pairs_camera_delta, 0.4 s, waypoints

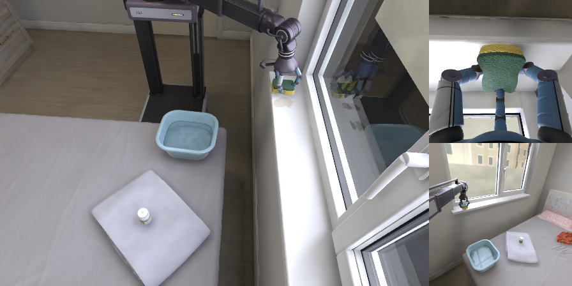R 299 -247 1109, 17 60 79, 53 -72 44, 52, tips 0 -34 146, 29 17 146, -30 17 146. Camera 1198, 2 -61 -79

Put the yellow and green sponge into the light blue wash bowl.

position x=+0 y=-2 z=-3 grip=-11 thumb thumb_x=+0 thumb_y=+2 thumb_z=-1 index index_x=-3 index_y=-2 index_z=-1 middle middle_x=+3 middle_y=-1 middle_z=-1
